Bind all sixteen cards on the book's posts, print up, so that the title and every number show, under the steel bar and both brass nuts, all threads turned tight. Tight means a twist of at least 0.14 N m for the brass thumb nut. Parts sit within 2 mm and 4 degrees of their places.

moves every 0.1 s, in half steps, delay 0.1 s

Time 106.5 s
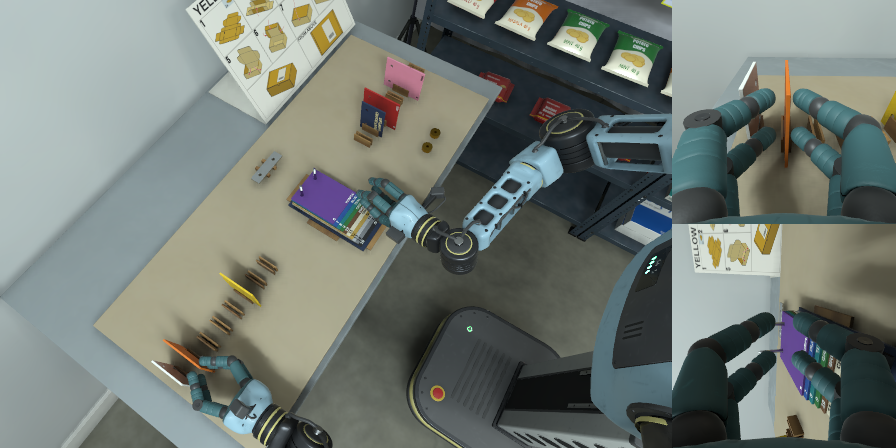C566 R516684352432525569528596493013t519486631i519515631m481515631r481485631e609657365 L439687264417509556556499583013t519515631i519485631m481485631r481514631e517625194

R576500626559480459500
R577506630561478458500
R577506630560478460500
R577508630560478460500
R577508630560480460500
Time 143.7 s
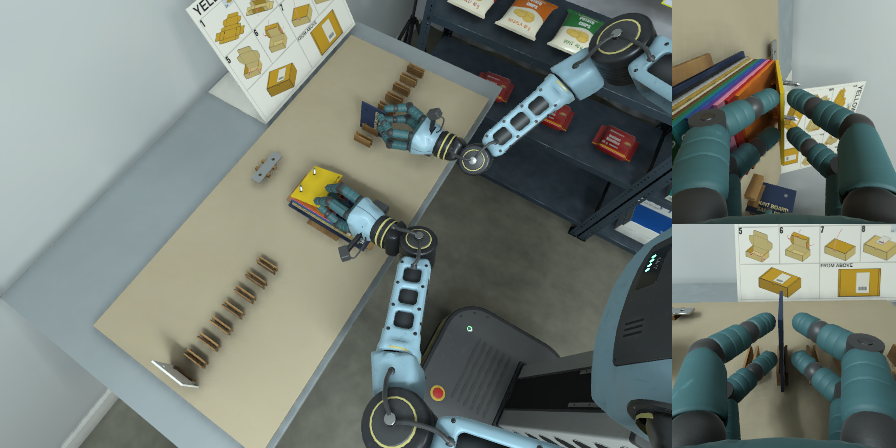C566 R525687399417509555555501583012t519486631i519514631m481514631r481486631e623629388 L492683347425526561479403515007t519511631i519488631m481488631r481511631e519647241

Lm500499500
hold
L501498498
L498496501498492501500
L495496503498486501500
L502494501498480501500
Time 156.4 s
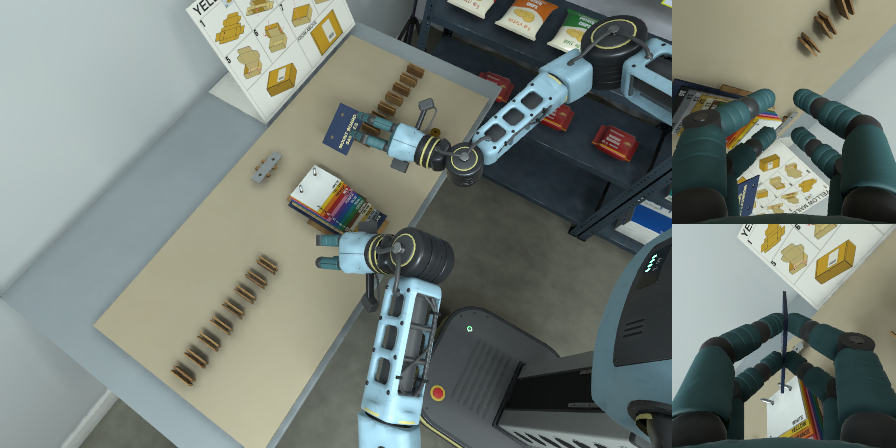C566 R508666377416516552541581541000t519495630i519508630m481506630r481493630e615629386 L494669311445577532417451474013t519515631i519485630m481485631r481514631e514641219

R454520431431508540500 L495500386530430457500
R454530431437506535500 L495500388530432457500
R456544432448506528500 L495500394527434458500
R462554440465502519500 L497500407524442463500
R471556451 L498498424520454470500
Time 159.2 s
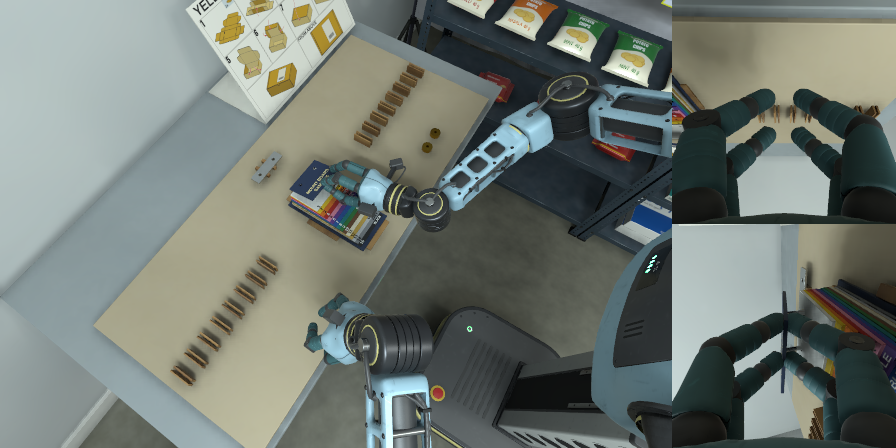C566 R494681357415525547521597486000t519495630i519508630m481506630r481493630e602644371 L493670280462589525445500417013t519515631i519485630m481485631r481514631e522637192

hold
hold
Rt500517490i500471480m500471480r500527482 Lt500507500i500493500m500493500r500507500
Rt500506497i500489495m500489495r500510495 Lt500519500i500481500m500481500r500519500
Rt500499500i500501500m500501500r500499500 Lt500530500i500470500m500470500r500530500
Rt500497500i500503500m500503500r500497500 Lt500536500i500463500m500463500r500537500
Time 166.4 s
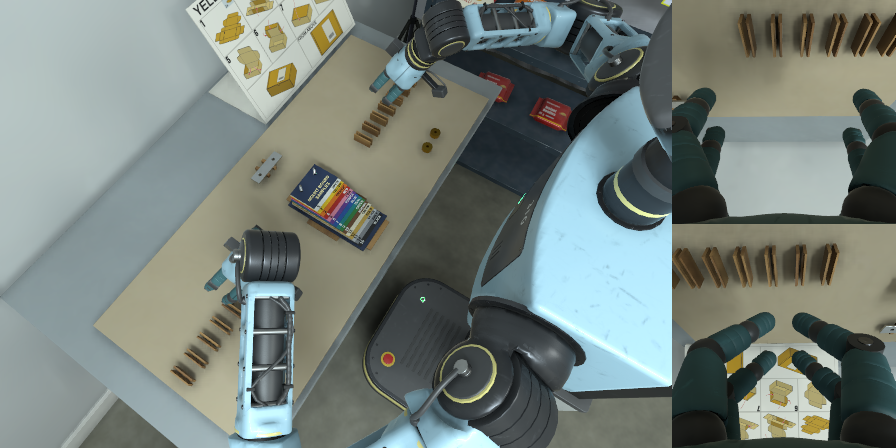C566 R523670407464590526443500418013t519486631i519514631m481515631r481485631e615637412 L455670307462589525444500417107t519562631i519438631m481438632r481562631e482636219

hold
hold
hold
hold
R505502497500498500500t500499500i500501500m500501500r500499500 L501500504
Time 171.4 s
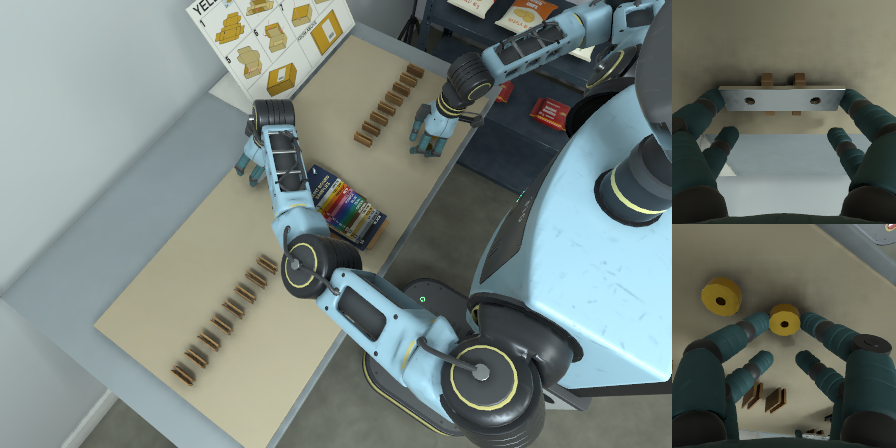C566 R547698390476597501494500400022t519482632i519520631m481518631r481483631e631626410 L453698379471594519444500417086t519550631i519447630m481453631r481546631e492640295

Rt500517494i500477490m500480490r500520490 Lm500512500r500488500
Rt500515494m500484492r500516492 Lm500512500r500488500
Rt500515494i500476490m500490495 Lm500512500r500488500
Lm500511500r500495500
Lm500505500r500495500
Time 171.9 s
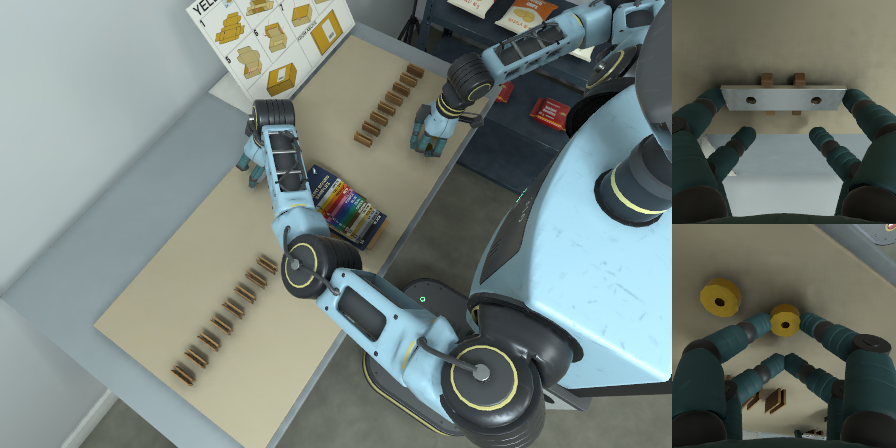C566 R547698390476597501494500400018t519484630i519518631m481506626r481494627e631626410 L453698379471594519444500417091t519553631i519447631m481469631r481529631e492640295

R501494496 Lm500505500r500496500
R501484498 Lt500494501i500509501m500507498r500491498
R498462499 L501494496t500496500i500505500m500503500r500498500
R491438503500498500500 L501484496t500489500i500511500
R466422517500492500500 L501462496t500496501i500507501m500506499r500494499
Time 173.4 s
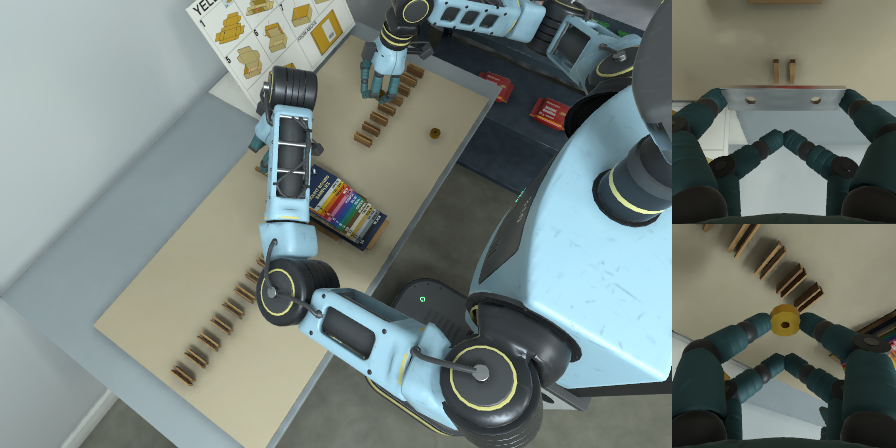C566 R516671406477597494520499402018t519484630i519518631m481506626r481494627e602638413 L467672370471593520444500417084t519549631i519449631m481494626r481505626e484640285

L561534458
L535532475
L517522486
hold
hold
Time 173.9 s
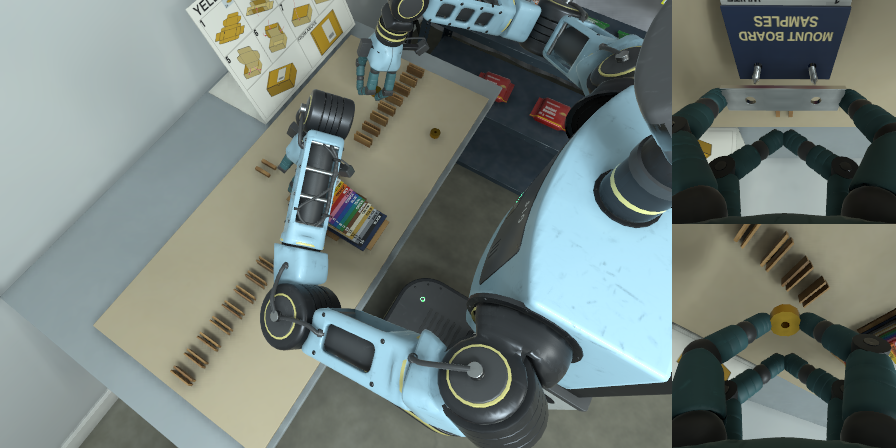C566 R515671407477597494522500402018t519484630i519518631m481506626r481494627e601638413 L479676362471594519444500417084t519549631i519449631m481494626r481505626e485647279

hold
Rt500514495i500476489r500510495
hold
L499506498500498500500
L499516496
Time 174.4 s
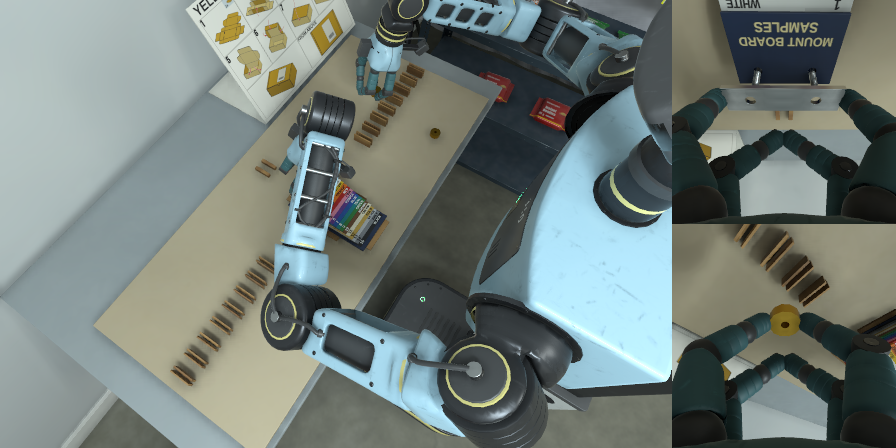C566 R515671407477597495522500402018t519484630i519518631m481506626r481495627e601638413 L479677362471594519444500417084t519549631i519449631m481494626r481505626e485647279

L499526496499496502500
L501530496
L501534496
L501538496
L501530496
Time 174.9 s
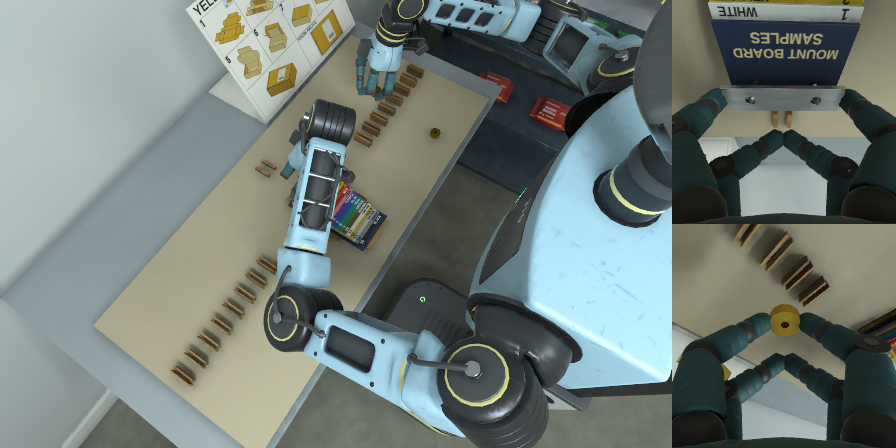C566 R515671407477597495522500402018t519484631i519518631m481506626r481495627e601638413 L479682362470594518446499416084t519549631i519449631m481494626r481505626e486649278

hold
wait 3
Lt500489500i500519500m500505498r500495498
Lt500497500i500504500m500501499r500499499
Lt500501500i500498500m500498500r500502500
Lt500503500i500496500m500496500r500504500
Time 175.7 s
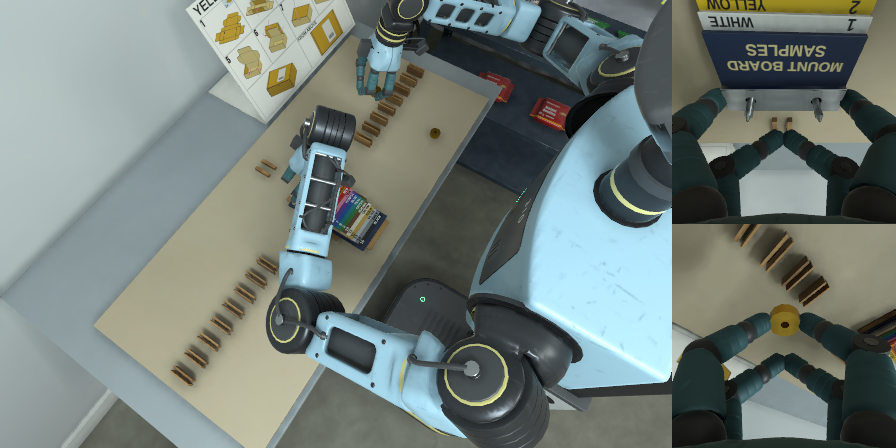C566 R515671407477597495522500402018t519484631i519518631m481506626r481495627e601638413 L479685362470594518446499416086t519550631i519448631m481493626r481506626e486650278

Lt500506500i500494500m500491501r500510501
Lt500516500i500485500m500464505r500536505
Lt500514500i500488500m500456505r500545505
Lt500507500i500493500m500461503r500539503
Lt500497500i500502500m500476500r500524500
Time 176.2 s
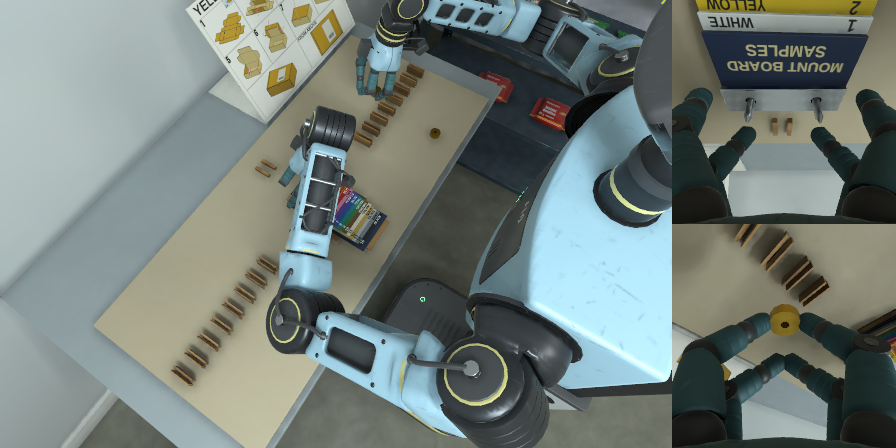C566 R515671407477597495522500402018t519484631i519518631m481506626r481495627e601638413 L479685362470594518446499416112t519566631i519435631m481460632r481540632e486650277

Lt500492500i500507500r500512499
Lt500493500i500508500
hold
R497498491 L501492498
R481498473 L501470498
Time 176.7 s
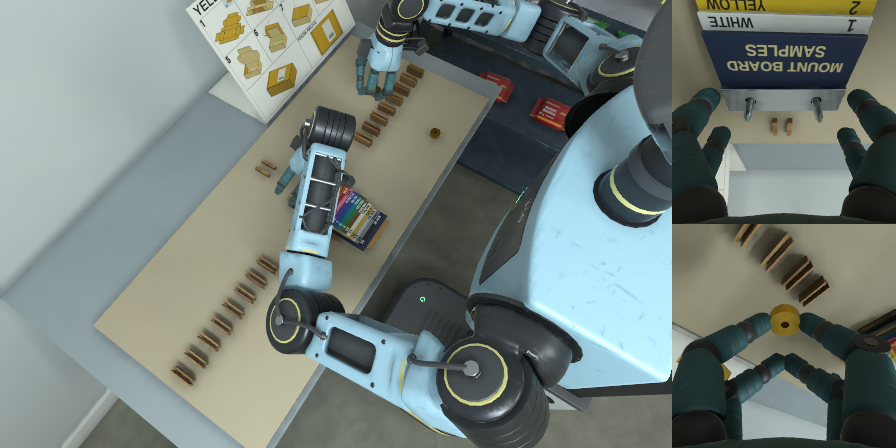C566 R515671407477597495522500402018t519484631i519518631m481506626r481495627e601638413 L479685362470594518446499416099t519558631i519442631m481444632r481557631e486650277

R463500449 L498446493501502498500
R442500422 L494428473
R427500402 L485424447
R417500389 L476438413
R412500383 L467454389e463490409
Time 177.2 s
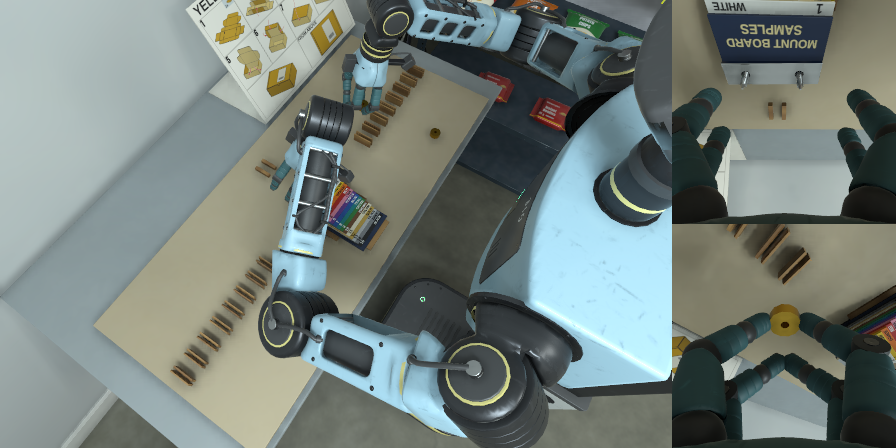C566 R506671396477597495521500402018t519484631i519518631m481506626r481495627e592641411 L478675358471594519445500416098t519557631i519443631m481443632r481557631e484648276

R411500381 L463468374e458480385
R413500381 L461472367e459470374
R416500384 L464474365e463456367
R424506395 L464474365e475456363
R442520417 L463474367
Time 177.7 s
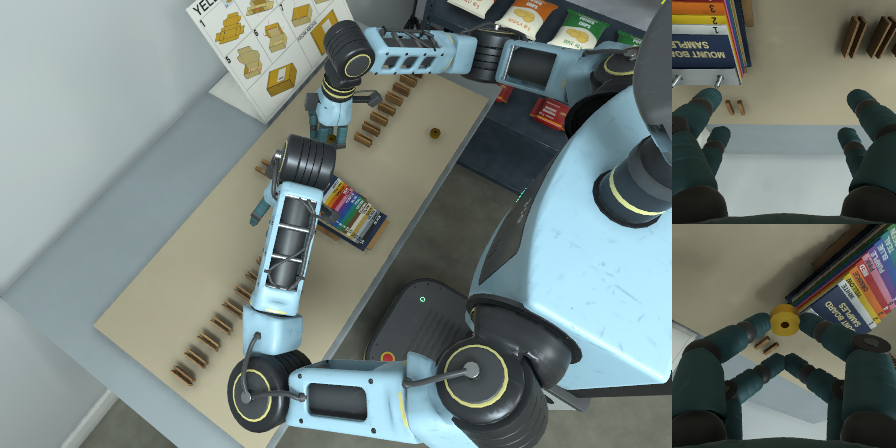C566 R489672373478597495522500402018t519484631i519518631m481506626r481495627e571643402 L470668334471594519445500417098t519557631i519443631m481443632r481557631e476644255

R463532445t500514495i500475488 L463476367
R482526471 L466476372
L469478382
L474480400
R502502501499500502500 L480484421
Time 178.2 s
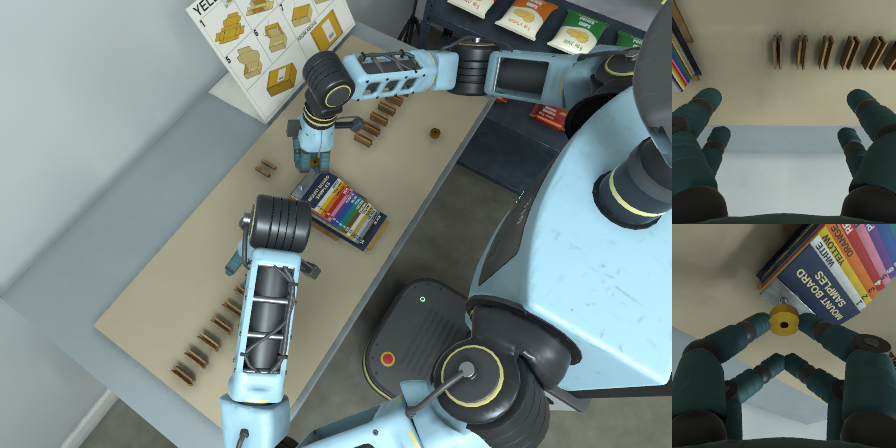C566 R482676364477597495522500402018t519483631i519518630m481506626r481495627e563644395 L463664310471594519445500417098t519557631i519443631m481443632r481557631e477635228

L488490450
hold
L499496491
hold
hold
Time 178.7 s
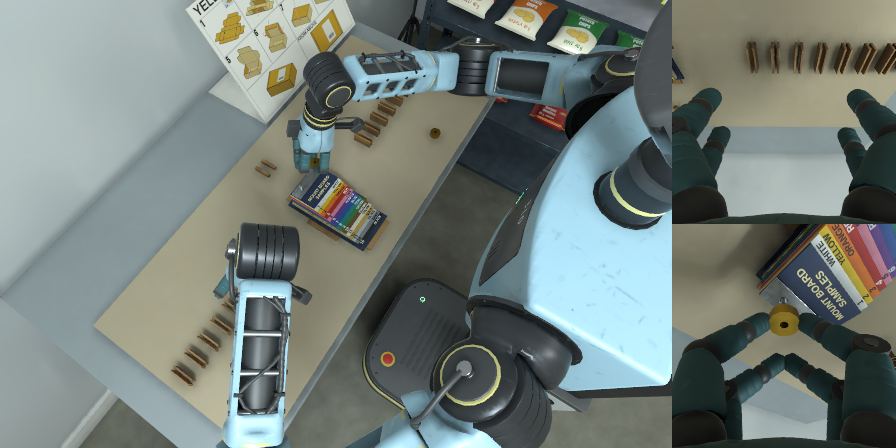C566 R482676364477597495522500402018t519483631i519518630m481506626r481495627e563645395 L461662302471594519445500416098t519557631i519443631m481443632r481557631e480630217

R504498499
hold
hold
L504500501
L503500503
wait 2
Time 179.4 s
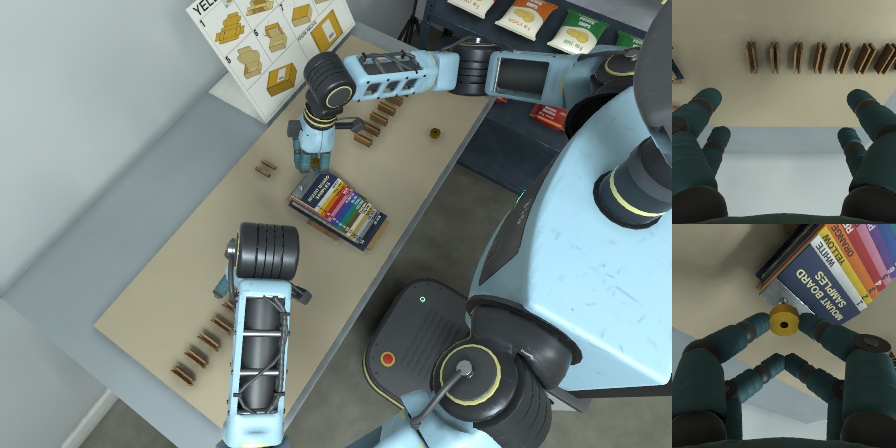C566 R482676364476597495522500402018t519483631i519518630m481506626r481495627e563645395 L461662302471594518445500416098t519557631i519443631m481443632r481557631e480630217

hold
R500504500
R498512499
R496518499
R498520499
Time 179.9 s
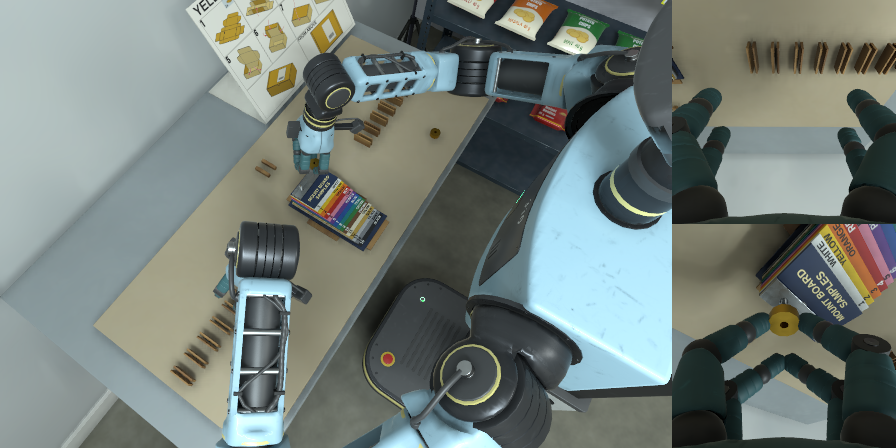C566 R481677364477597495522500402018t519483631i519518630m481506626r481495627e563645395 L461662302471594518445500416098t519557631i519443631m481443632r481557631e480630218

R500522500
R504524501500504500500
R503518505500524500500
R504510507501550498500
R505504512501588498500
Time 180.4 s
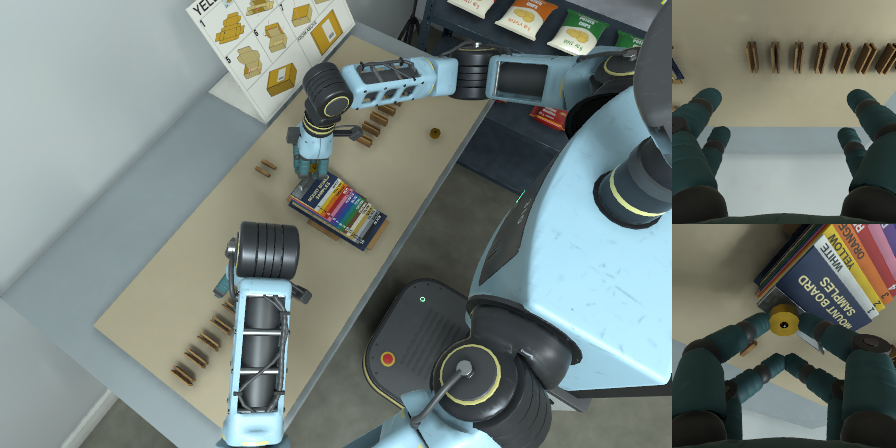C566 R481681364477597496516500401018t519483631i519518630m481506626r481495627e563646394 L461662302471594518445500416098t519557631i519443631m481443632r481557631e480630218

R507502517501618496500
R509502517499640496500
R513502519499650496500
R518502516499654498500
R523502515499656498500
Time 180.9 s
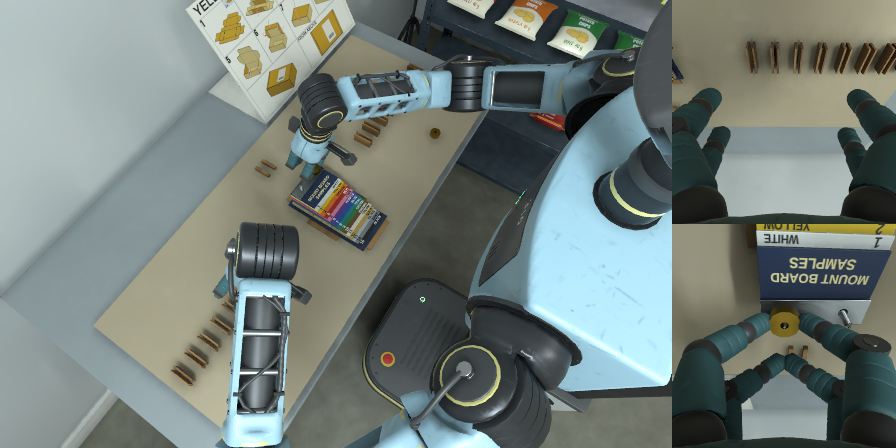C566 R482682368483598513439500421018t519483631i519518630m481506626r481495627e560649389 L461662302471594518445500416098t519557631i519443631m481443632r481557631e480630218

R524502510497656497500
R527502506497656497500e474492475
R527502500496656499500e477470501
R528500496498656499500e481458521
R528500492498656501500e485460523
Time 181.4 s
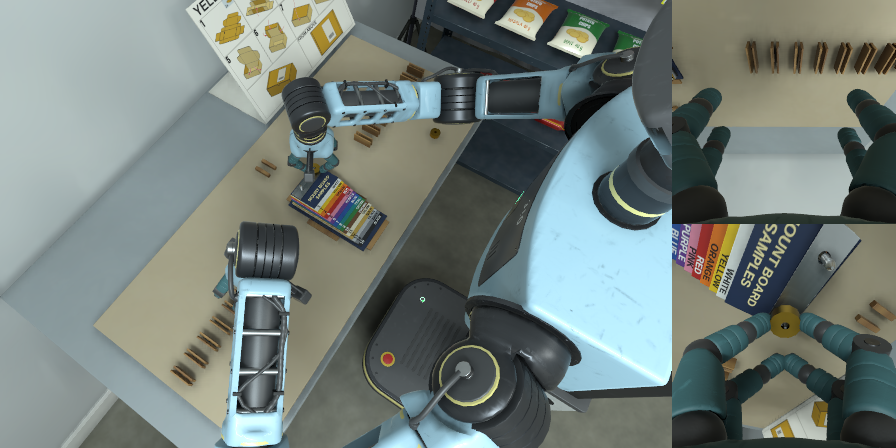C566 R487682369504598517403500524018t519484631i519518630m481506626r481495627e555648383 L461662302471594518445500416098t519557631i519443631m481443632r481557631e480630218

R524500489498656501500e488470517
R522502484498656501500e495482511
R519502481498656501500e498492506
R513502479497656503500e502490513
R509500478497654503500e505480525
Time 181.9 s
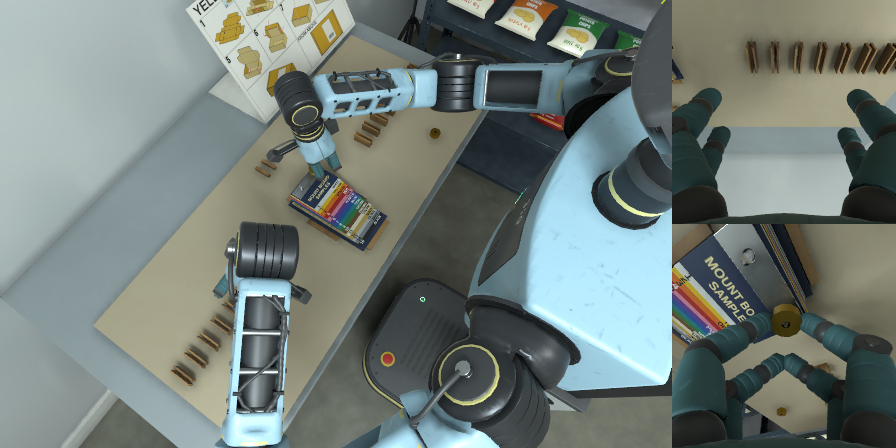C566 R490682366514599506463500593018t519484631i519519630m481506626r481495627e554645385 L461662302471594518445500416098t519557631i519443631m481443632r481557631e480630218

R503500476499654504500e508468536
R499502477499652504500e509474532
R498500480499634502500e509488519
R496500484499606502500
R499500489500568500500
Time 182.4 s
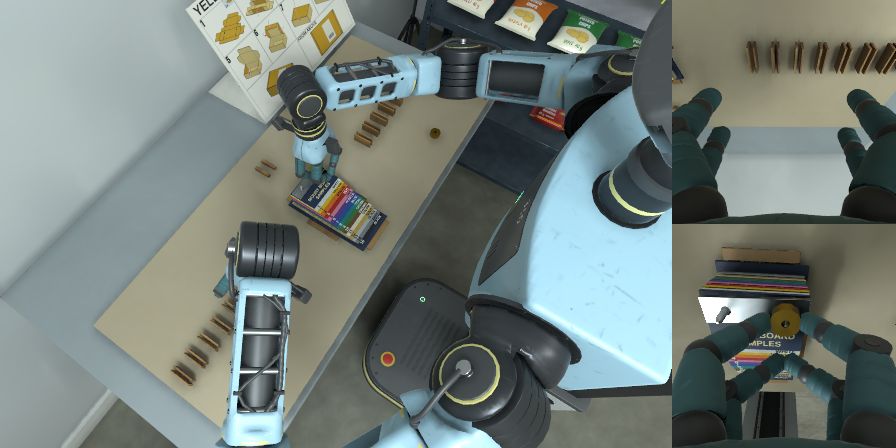C566 R489682362510599493557500582018t519484631i519518630m481506626r481495627e555641390 L461662302471594518445500416098t519557631i519443631m481443632r481557631e480630218

hold
hold
hold
hold
hold
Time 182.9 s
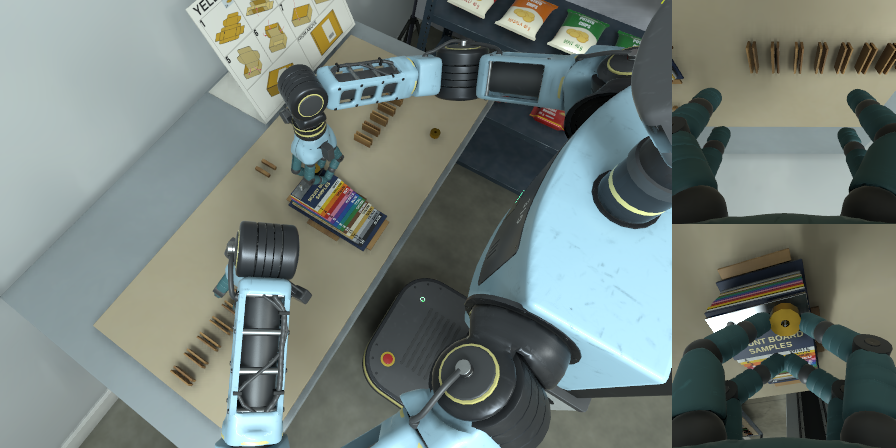C566 R488682361508599491574500567018t519484631i519518630m481506626r481495627e556642390 L461662302471594518445500416098t519557631i519443631m481443632r481557631e480630218

R507500498498500499500t500510497i500481492m500493497r500507497
Rt500503499i500493498m500498499r500502499
Rt500499500i500501500m500501500r500499500
Rt500497500i500503500m500503500r500497500
Rt500496500i500505500m500505500r500495500
Rm500504500r500496500
R502500501i500502500m500505501r500494501
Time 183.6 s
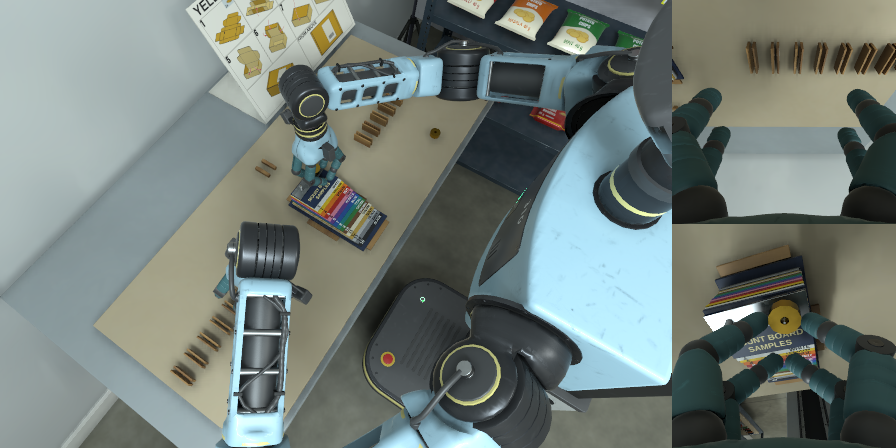C566 R489682361508599491574500567026t519480631i519522630m481510627r481491627e556642390 L461662302471594519445500416098t519557631i519443631m481443632r481557631e480630218

Rt500499500i500499501m500508503r500492503
R502498501i500499500m500509503r500491503
R501490502t499499500m500508503r500492503
R503480505m500506502r500494502
R503474505
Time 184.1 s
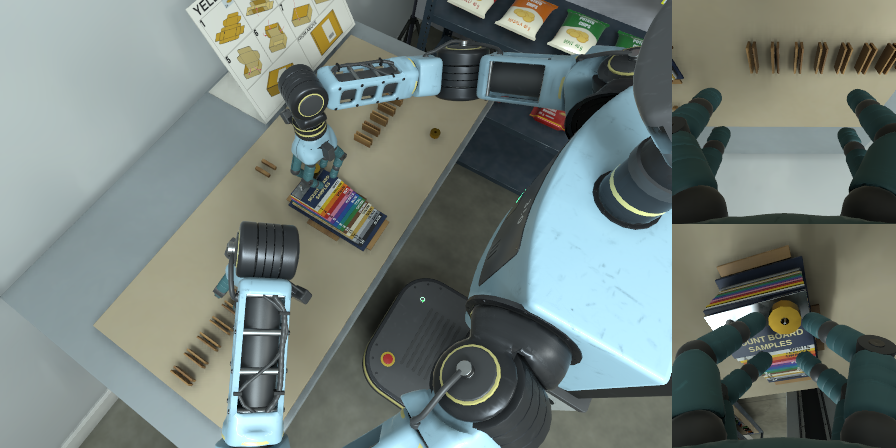C566 R489682361509599490574500567028t519478631i519522631m481519630r481481630e556642390 L461662302471594519445500416098t519557631i519443631m481443632r481557631e480630218

R503472503
hold
Rr500499500
Rm500501500
R502498501
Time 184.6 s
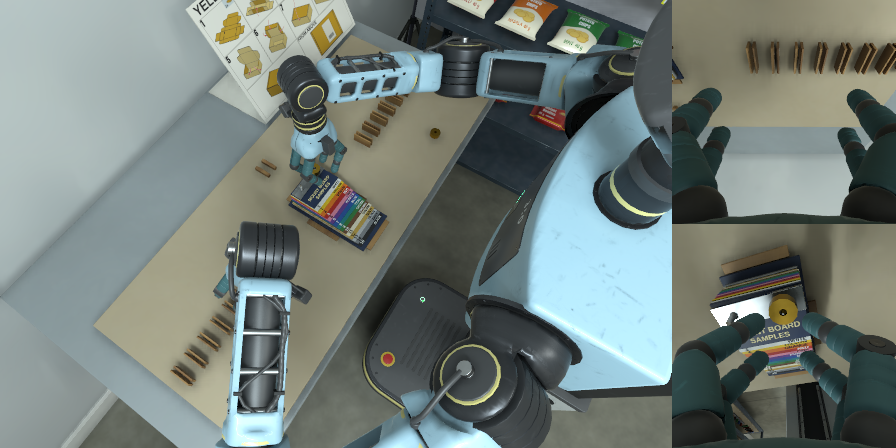C566 R489678361508599490574500567028t518478631i519522631m481522631r481478631e555640390 L461662302471594518445500416098t519557631i519443631m481443632r481557631e480630218

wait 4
R504498501
R506498502
hold
hold
hold
R503500505501476502500t500505500i500495500m500495500r500505500
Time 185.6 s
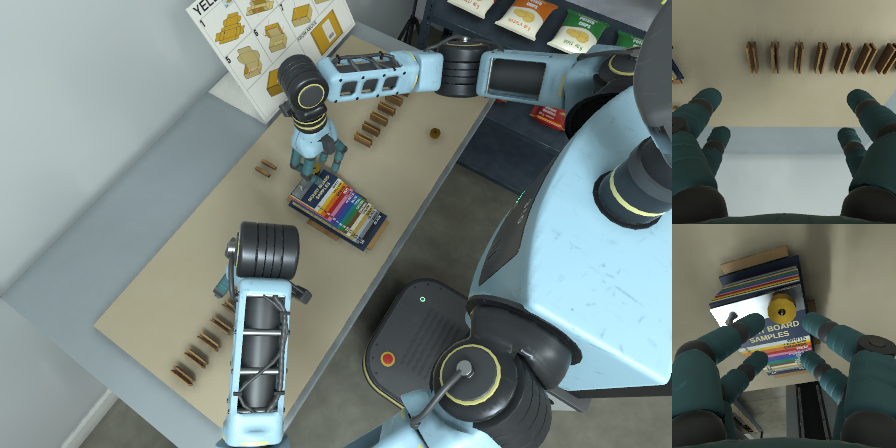C566 R489678362508599490574500567028t518478631i519522631m481523631r481478631e555640391 L461662302471594518445500416098t519557631i519443631m481443632r481557631e480630218

R503502509501450502500i500491500
R506500514501412502500t500505500i500496500e495464517
R509500517499384502500t500505500i500496500m500495500r500505500e492442527
R508498521499364502500t500505500i500497500m500495500r500505500e492438527
R506498523500356500500e494450519
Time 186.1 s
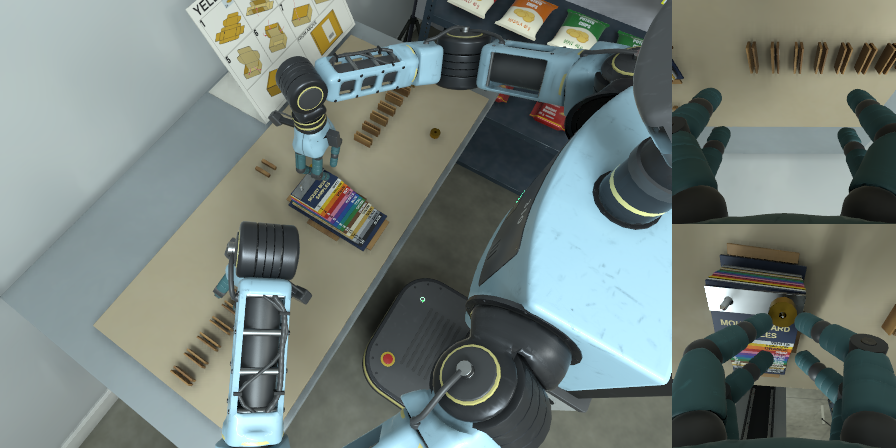C566 R489678363510599496536500593016t518484631i519516631m481517631r481483631e555636393 L461662302471594519445500416098t519557631i519443631m481443632r481557631e480630218

R503498524500352500500t500506498i500491497m500491497r500510497e495464511
R499498523500350500500t500501500i500499500m500498500r500501500e496474507
R494498521500350500500e498474508
R490498518500350500500
R487498515500350500500
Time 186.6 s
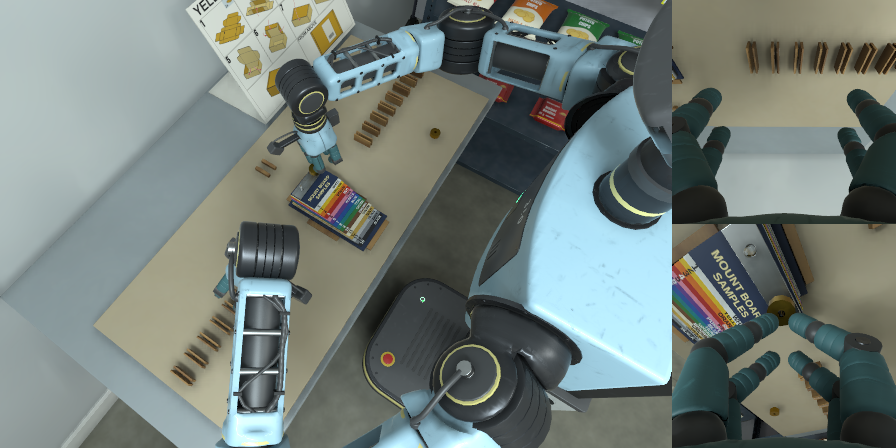C566 R489678368509599507441500581008t518488631i519512630m481512630r481488631e554629396 L461662302471594518445500416098t519557631i519443631m481443632r481557631e480630218

R484498510500350500500
R483498507500350500500
R482500503500350500500e505480510
R482500499500350500500m500501500
R483498495500350500500
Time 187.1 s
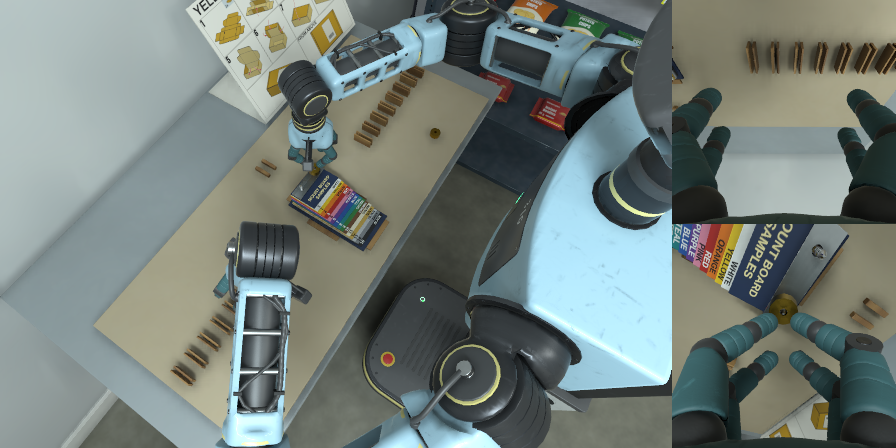C566 R485678370499599511400500492009t518488631i519513630m481512631r481487631e554625397 L461662302471594519445500416098t519557631i519443631m481443632r481557631e480630218

R484498491500350500500
R487498488499350502500
R490498484499350502500
R493498481501350502500
R498498480501350502500
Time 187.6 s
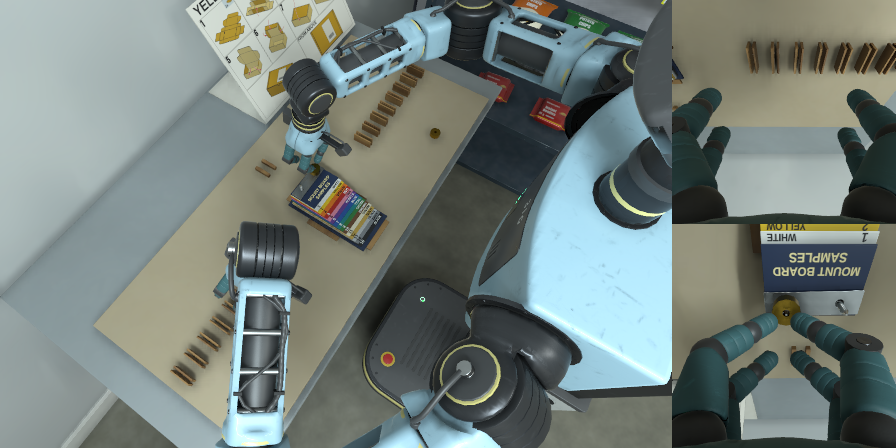C566 R481678367490599505454500411009t518488631i519513630m481513631r481487631e556623399 L461662302471594518445500416098t519557631i519443631m481443632r481557631e480630218

R500500479502350501500
R506500481500350500500
R508500480500350500500
R514498481500350500500
R517498484499352502500e496494499
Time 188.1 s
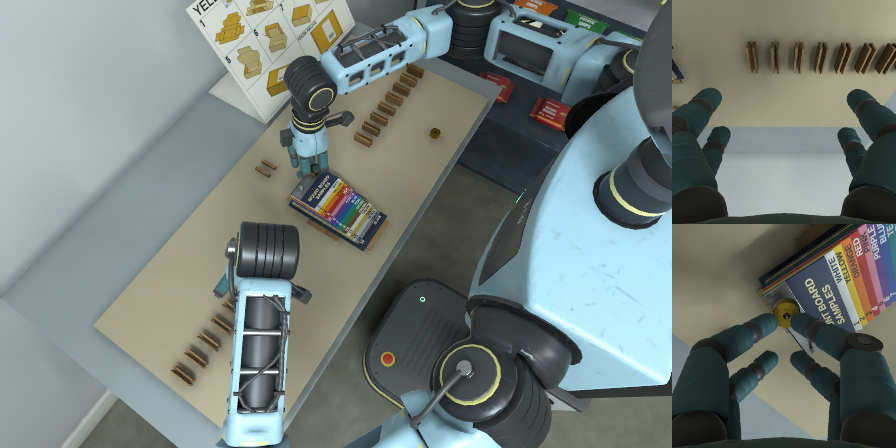C566 R481678363490599494550500414009t518488631i519513630m481513631r481487631e556623400 L461662302471594518445500416098t519557631i519443631m481443632r481557631e480630218

R516498488499370502500e496492499
R515500492499396502500
R512508495500434500500
R507516498500468500500
R502516501500510500500
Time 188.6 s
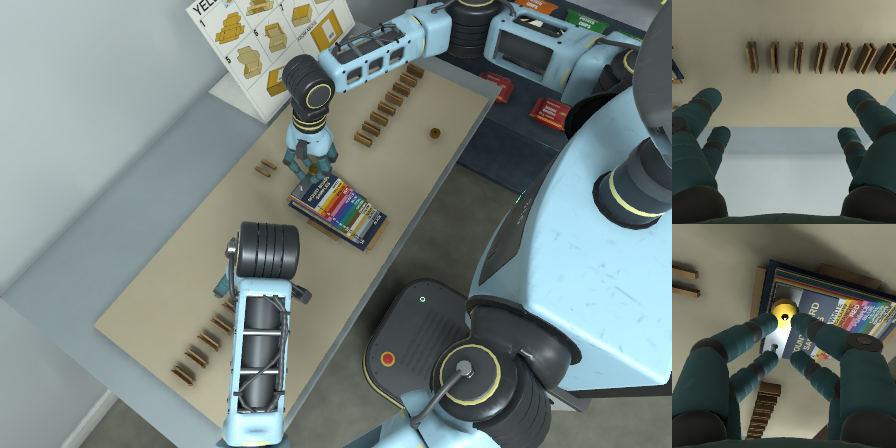C566 R484679361496599489596501471009t518488631i519513630m481513631r481487631e556622400 L461662302471594518445500416098t519557631i519443631m481443632r481557631e480630218

R497512503500546500500
R491508508500586500500t500499500i500500501
R488508511500618500500t501499500
R487508515500638500500e504504501
R490508520499648502500e502504501
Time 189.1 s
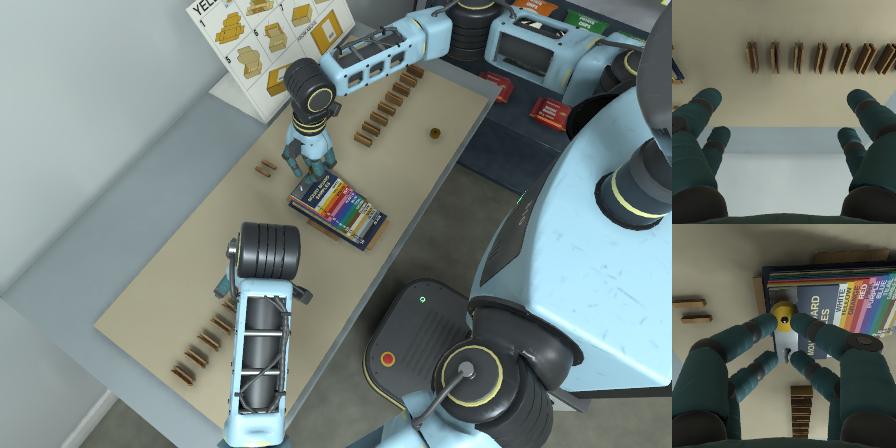C566 R482680362492599492575501434009t518487631i519513630m481513631r481487631e556623399 L461662302471594519445500416098t519557631i519443631m481443632r481557631e480630218

R493508523499652502500e502504501
R497508524499654502500e499506498
R501508525499654502500t500499501i500501502
R503508524499654502500
R508508523499654502500
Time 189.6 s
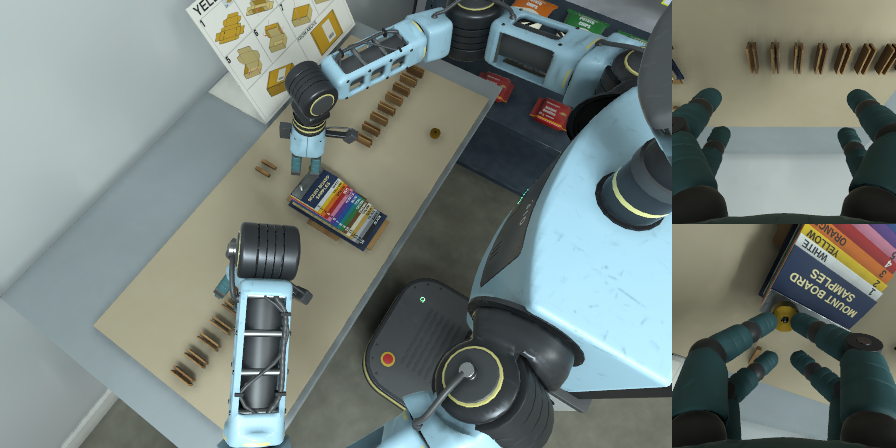C566 R481680366489599502484500401010t519487631i519513631m481513631r481487631e556624399 L461662302471594519445500416098t519557631i519443631m481443632r481557631e480630218

R512508522502656501500
R517508520502656501500e490502491
R520508517502654501500e494500494
R521508513502654501500e494506492
R524508510502654501500i500502502e493514489
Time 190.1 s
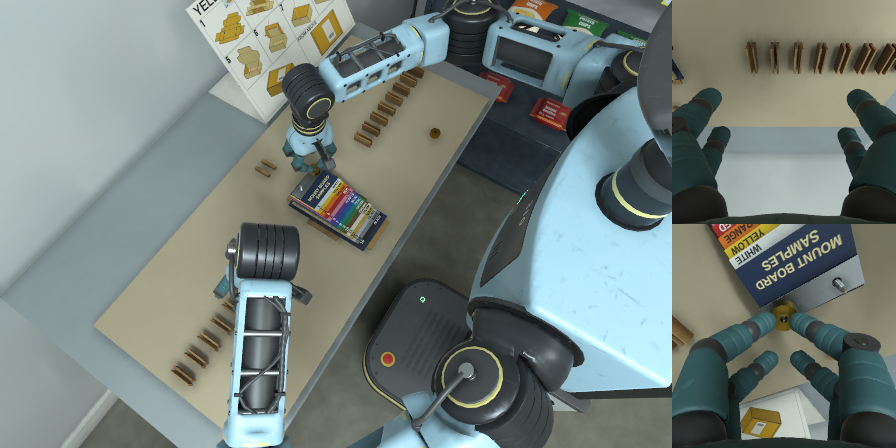C566 R484680369496599510407500462010t519486632i519512631m481513631r481487631e555625398 L461662302471594519445500416098t519557631i519443631m481443632r481557631e480630218

R524508505502654499500e493518488
R525508501502654499500t499500499i500503501e495520488
R522508496502654499500i500503501e497520489
R521508492502654499500t499501499
R518508489501654498500i500504502
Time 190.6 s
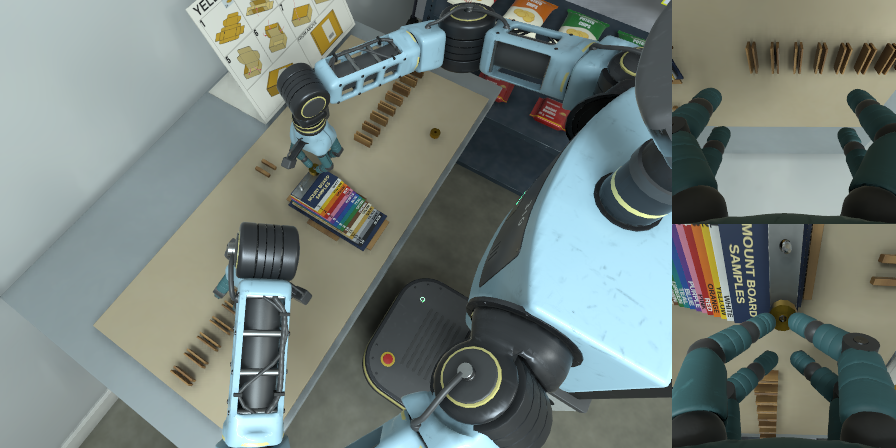C566 R488680368506599508419500559009t518486631i519511631m481513631r481487631e554628396 L461662302471594519445500416098t519557631i519443631m481443632r481557631e480630218

R515508484501656498500i500505502
R512508483501656498500t500502499i500499500m500497499r500504499
R508508481501654498500t501505498i500494497m500492497r500509497e503526490
R501508482501654498500t501507497i500490495m500488495r500512495e504524493
R498508480499650498500i500489496e504524493
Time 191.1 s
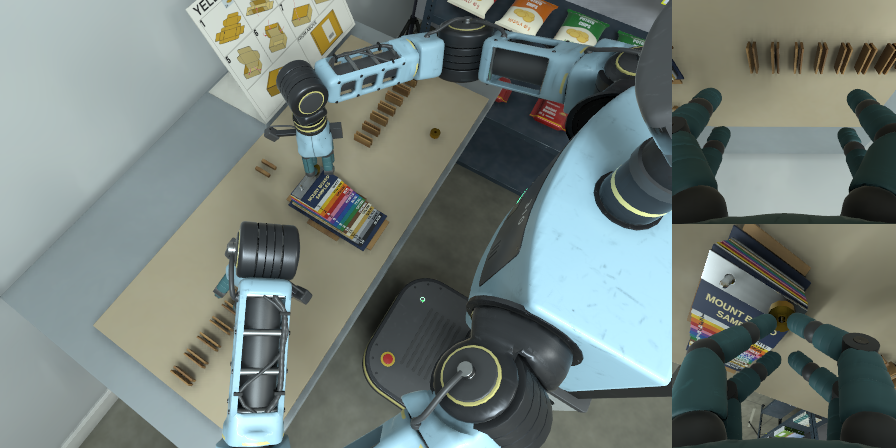C566 R489680365510599499509501600007t518487630i519510630m481509629r481492630e555633394 L461662302471594519445500416098t519557631i519443631m481443632r481557631e480630218

R495506484499632498500
R495506488499608498500t500507498
R496506493499570498500i500488495m500494497r500506497
hold
Ri500489496m500495498r500505498
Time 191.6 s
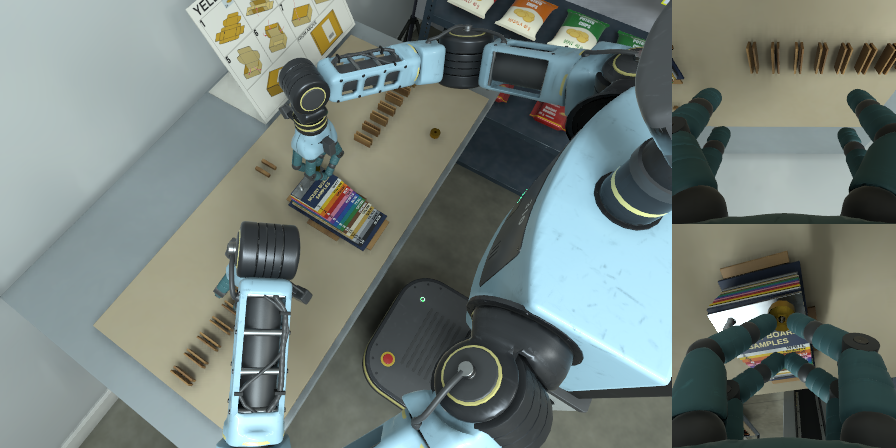C566 R488680362507599491574501567007t518487630i519510630m481507628r481494628e556637394 L461662302471594519445500416098t519557631i519443631m481443632r481557631e480630218

R502508501500506500500t501506498i500490496r500504498
Ri500491497m500496499
Rt501505498m500497499r500503499
R502506501i500492497r500502499
R502498501m500498499
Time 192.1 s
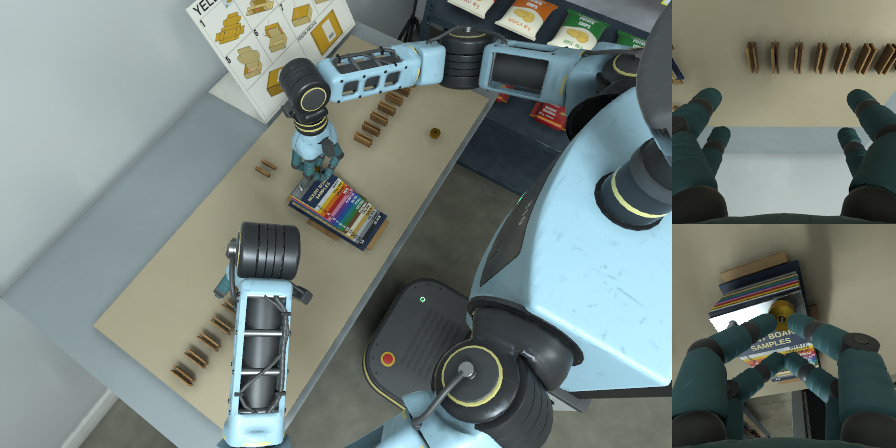C566 R488680362506599491577501564007t518487630i519510630m481507629r481494628e556637393 L461662302471594519445500416098t519557631i519443631m481443632r481557631e480630218

R502490501498498499500t500504499i500493498
R505488504500478500500t500505499i500492497
R506488506500452500500m500497499
R511492512500412500500t500503499i500493497m500498499r500502499
R512496514500378500500t500497502i500507503m500506503r500493503
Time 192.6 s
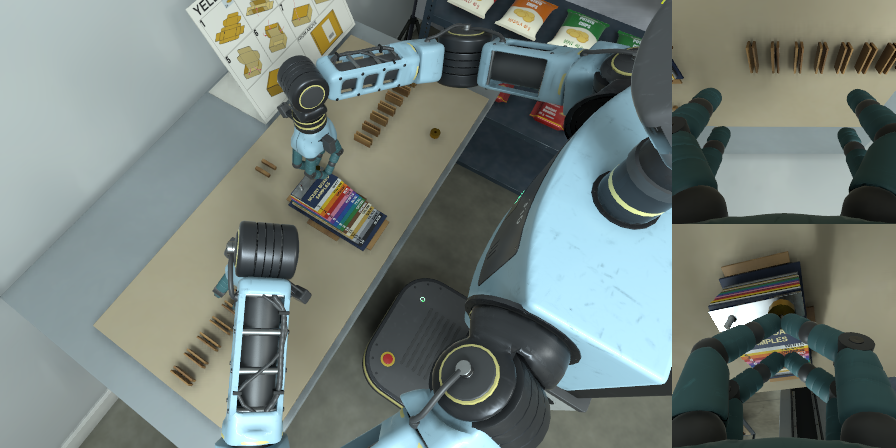C566 R488679363508599492567501574000t518491629i519505628m481507629r481494629e555636394 L461662302471594518445500416098t519557631i519443631m481443632r481557631e480630218

R511498520500354500500i500508503e492470506
R506498523500344500500r500494502e491464508
R501498523500340500500m500503501
R497498522500338500500t500499500
R494498521500338500500
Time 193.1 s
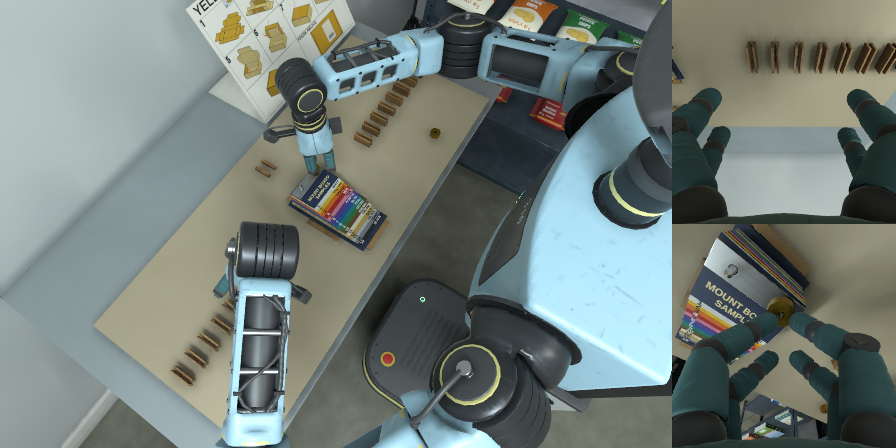C566 R489679367511599504465500594009t518487631i519512631m481513631r481487631e554630395 L461662302471594518445500416098t519557631i519443631m481443632r481557631e480630218

R488498519500338500500
R485500516500338500500
R482500511500338500500e501478509
R482500505500338500500e505476512
R481498500502338501500e505476512
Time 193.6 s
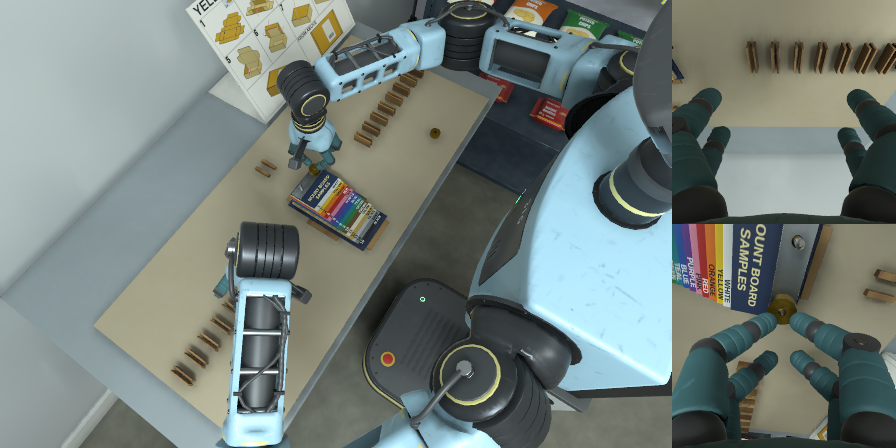C566 R486679370503599511403500523009t518487631i519512631m481513631r481487631e554627396 L461662302471594518445500416098t519557631i519443631m481443632r481557631e480630218

R481498494500338500500e505482510
R482498490499338502500e507486511
R485500487500338500500
R488498484499338502500
R493498481500338500500
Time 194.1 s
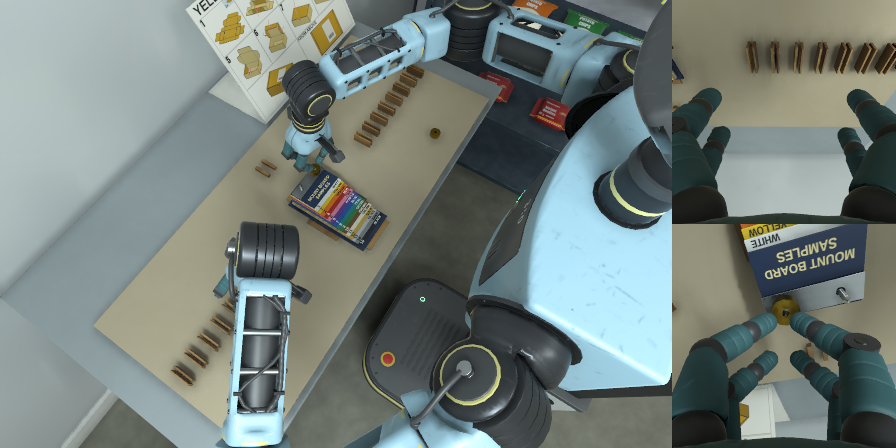C566 R482679368491599508435500424010t518487631i519512631m481513631r481487631e555623399 L461662302471594519445500416098t519557631i519443631m481443632r481557631e480630218

R496498478499338502500
R503498478500338500500e505492506
R506498479499338502500e499494502
R510498480499338502500e499492502
R514500481499342502500
